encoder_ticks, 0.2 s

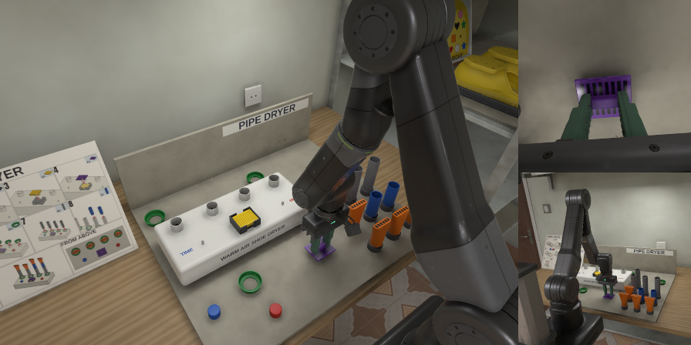R joints -5 43 113 0 24 5, 421 -32 41, 0 0 -100, 0 100 0, 29. Torso joints 506. Base. Camera 44 415 743, 64 -43 -63, -56 -83 0
1987,2538,3336,2049,2317,2104,29,506,0,0,2048

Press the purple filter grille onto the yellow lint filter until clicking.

1987,2538,3336,2049,2317,2105,0,506,0,0,2048
